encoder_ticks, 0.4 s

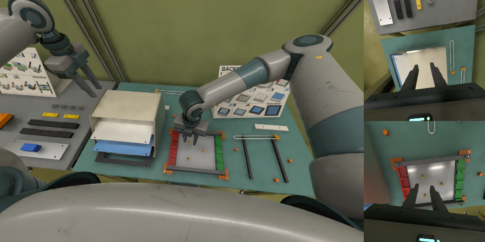R joints 91 12 -109 129 -98 75 131, 366 -7 83, -5 -4 -100, -25 -97 5, 38. L joints 76 71 -58 120 95 -108 -41, 477 419 267, 0 0 -100, 100 0 0, 40. Torso joints 775. Base. Head 6 57. Camera 125 10 636, 54 5 -84, 10 -100 0
3086,2188,804,3512,934,2901,3541,38,2916,2852,1387,3410,3132,815,1579,40,775,0,0,2048,2113,2699

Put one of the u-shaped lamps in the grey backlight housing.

3103,2380,777,3514,1006,2905,3576,38,2916,2853,1388,3409,3133,814,1578,40,774,0,0,2048,2111,2698
